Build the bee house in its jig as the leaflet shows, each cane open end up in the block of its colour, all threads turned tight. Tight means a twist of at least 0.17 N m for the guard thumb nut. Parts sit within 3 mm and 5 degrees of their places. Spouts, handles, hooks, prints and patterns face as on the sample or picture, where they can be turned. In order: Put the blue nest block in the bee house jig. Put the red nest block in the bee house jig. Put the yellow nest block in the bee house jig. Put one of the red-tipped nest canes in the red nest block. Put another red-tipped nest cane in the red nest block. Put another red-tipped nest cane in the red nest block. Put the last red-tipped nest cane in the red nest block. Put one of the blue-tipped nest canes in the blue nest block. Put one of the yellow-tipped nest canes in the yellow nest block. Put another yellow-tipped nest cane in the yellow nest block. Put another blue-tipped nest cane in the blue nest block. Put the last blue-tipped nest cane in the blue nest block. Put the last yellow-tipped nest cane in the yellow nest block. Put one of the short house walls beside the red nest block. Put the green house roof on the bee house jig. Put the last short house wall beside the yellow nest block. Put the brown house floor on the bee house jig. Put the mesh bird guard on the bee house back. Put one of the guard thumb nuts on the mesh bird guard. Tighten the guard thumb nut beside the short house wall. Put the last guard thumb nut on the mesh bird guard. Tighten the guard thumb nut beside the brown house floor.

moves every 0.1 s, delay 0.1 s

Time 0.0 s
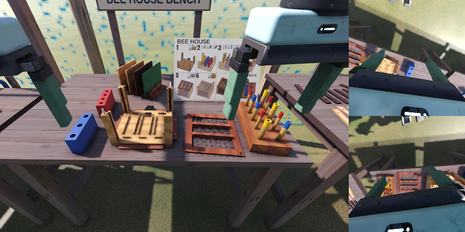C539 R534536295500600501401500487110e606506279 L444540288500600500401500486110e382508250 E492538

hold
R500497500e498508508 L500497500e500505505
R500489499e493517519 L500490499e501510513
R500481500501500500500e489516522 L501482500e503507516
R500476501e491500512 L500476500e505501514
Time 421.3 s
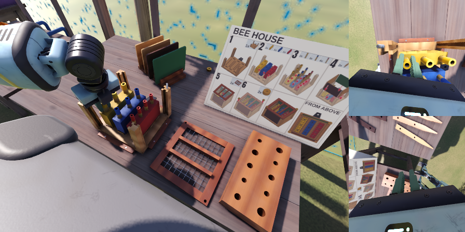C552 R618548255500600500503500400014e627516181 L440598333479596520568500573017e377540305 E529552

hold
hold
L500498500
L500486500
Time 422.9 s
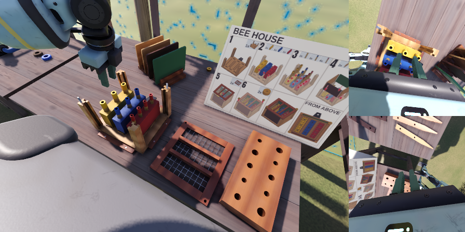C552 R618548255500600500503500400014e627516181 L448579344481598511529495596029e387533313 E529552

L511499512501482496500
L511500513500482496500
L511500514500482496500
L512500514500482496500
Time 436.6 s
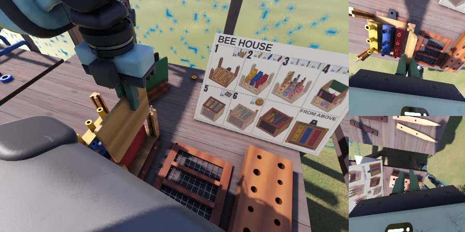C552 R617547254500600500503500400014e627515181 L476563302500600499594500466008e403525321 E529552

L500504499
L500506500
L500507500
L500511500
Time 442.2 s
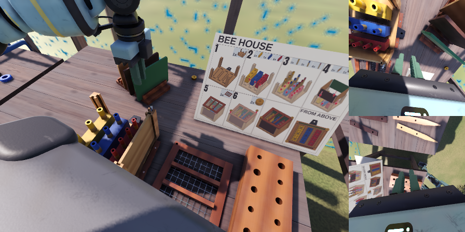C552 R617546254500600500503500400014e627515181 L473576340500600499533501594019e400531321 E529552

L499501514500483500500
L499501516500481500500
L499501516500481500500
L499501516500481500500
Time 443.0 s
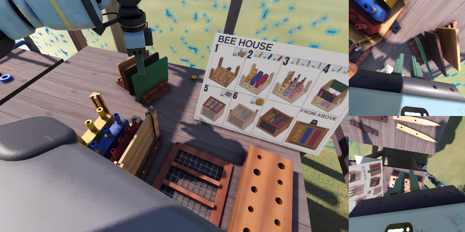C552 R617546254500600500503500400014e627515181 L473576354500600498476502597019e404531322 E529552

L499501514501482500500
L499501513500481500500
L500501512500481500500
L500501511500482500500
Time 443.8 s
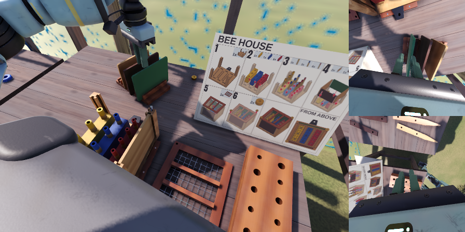C552 R617546254500600500503500400014e627515181 L472577364500600498429501571019e408532324 E529552

L500510515500494500500
L500511508
L500510502
L499505500501500500500
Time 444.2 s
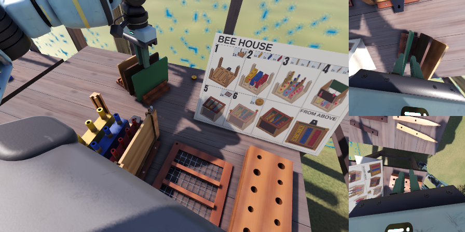C552 R617547254500600500503500400014e627515181 L472582368500600498425502567019e410532325 E529552

hold
L500500500
hold
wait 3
L498506498
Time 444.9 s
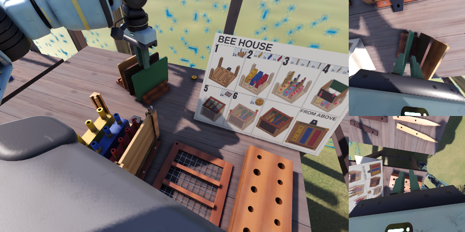C552 R617547254500600500503500400014e627515181 L472582369500600499425501567019e409533325 E529552

L497512496
L497518497
L499522499501501500500
L500524500
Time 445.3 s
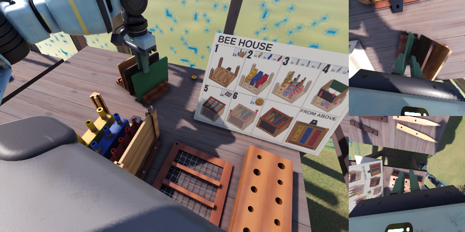C552 R617547254500600500503500400014e627515181 L471588367500600499425501567019e408536324 E529552

L500521500
L500513500
hold
hold
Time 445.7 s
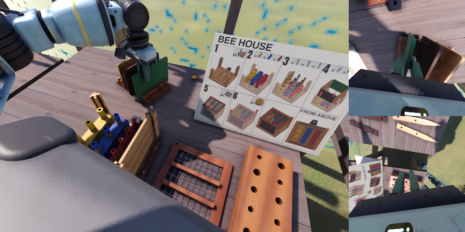C552 R617547254500600500503500400014e627515181 L471595367500600499426501567019e407538324 E529552

hold
L500500500500500500482
hold
hold
hold
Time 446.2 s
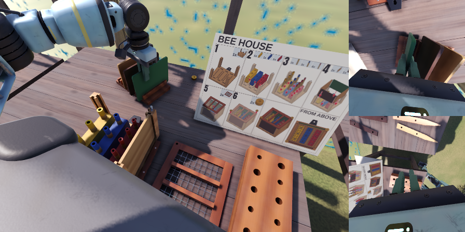C552 R617547254500600500503500400014e627515181 L471595367500600500426500567008e407538324 E529552

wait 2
L500492500
L500478500e501490500
L500463500e502483500
L500451500e502480499
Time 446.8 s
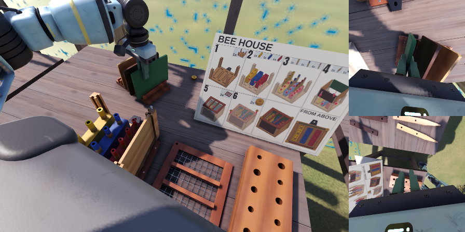C552 R617547254500600500503500400014e627515181 L471591367500600499426501567008e407536324 E529552

L500446498e504480499
L500445495e502479497
L499457491500496500500
L499474487500490500500
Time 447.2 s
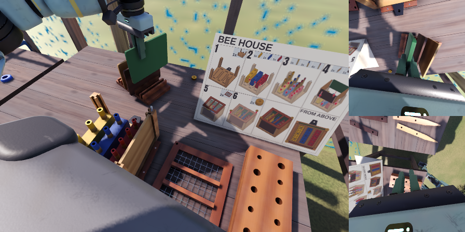C552 R617547254500600500503500400014e627515181 L471566366500600500425500567008e408526323 E529552

L498488487499485500500
L498493489499482500500
L499494489500481500500
L499495489500481500500
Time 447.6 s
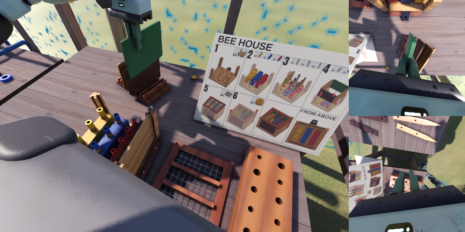C552 R617546254500600500503500400014e627515181 L470561361500600499414501551008e407525323 E529552

L499496488500482500500
L499497488500482500500
L498497488500481500500e493496496
L498496487500481500500e494494496
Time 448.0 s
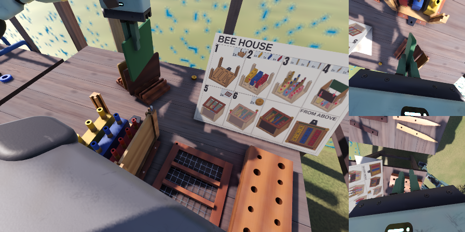C552 R617546254500600500503500400014e627515181 L470559355500600499402500521008e404524321 E529552

L499496487500481500500
L499497486500481500500
L498497486500482500500
L498497486500482500500
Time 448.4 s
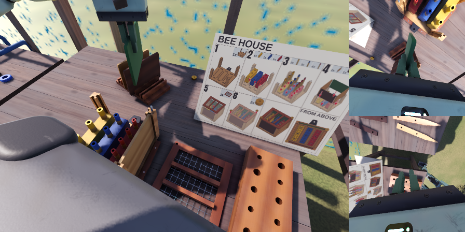C552 R617547254500600500503500400014e627515181 L469558350500600499400500496008e402523320 E529552

L499498486500481500500
L499498486500481500500
L498497486500482500500
L498497487500482500500
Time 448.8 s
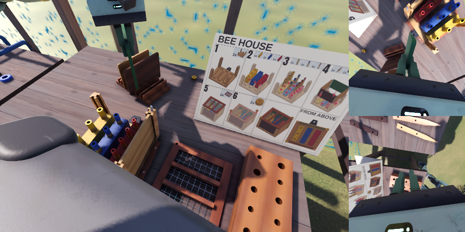C552 R617547254500600500503500400014e627515181 L468557344500600500405500468008e399523319 E529552

L498498487500481500500e494497496
L499498487500481500500e494497496
L499498488500481500500e494497496
L499498489500481500500
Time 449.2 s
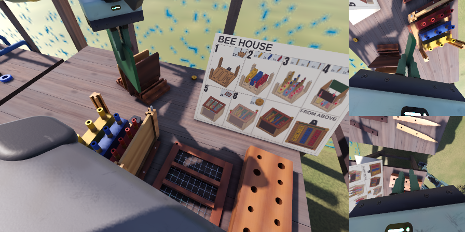C552 R617547254500600500503500400014e627515181 L467556338500600500418500443008e397522317 E529551

L499498490500482500500
L499499490500482500500
L499499490500481500500
L499499491500481500500
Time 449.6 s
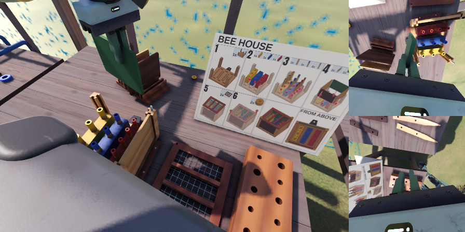C552 R617547254500600500503500400014e627515181 L467556333500600500440500420008e395521316 E529552

L499499490500482500500
L498500487500483500500
L498505485500487500500
L498512485500494500500
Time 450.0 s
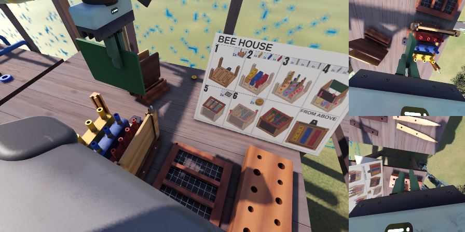C552 R617547254500600500503500400014e627515181 L466556329500600500461500408008e394521315 E529552

L499516489
L500515495e496502498
L500510499
L500505500
